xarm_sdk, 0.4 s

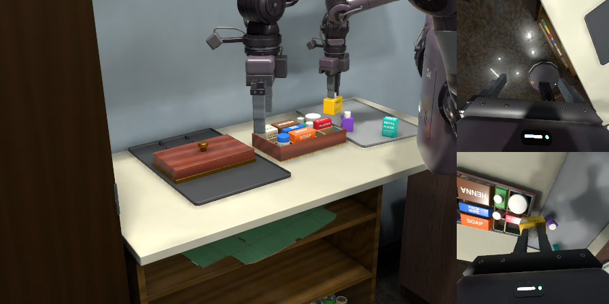R 328 -531 147, 0 -1 -100, -48 -88 1, 20. L 464 227 330, 0 0 -100, 0 -100 0, 110. Base. Camera 345 1234 682, 17 -91 -39, -99 -17 -4
right.set_servo_cartesian([328.3, -531.4, 146.9, 179.7, -0.1, -28.5])
right.set_gripper_position(156)
left.set_servo_cartesian([463.7, 227.0, 330.2, -179.9, 0.1, 0.0])
left.set_gripper_position(850)
base.move(0.0, 0.0, 0.0)

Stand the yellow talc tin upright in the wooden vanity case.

right.set_servo_cartesian([333.0, -476.0, 146.1, 180.0, -0.2, -44.4])
right.set_gripper_position(136)
left.set_servo_cartesian([463.5, 227.3, 330.4, -179.9, 0.1, 0.0])
base.move(0.1, 0.0, 0.0)
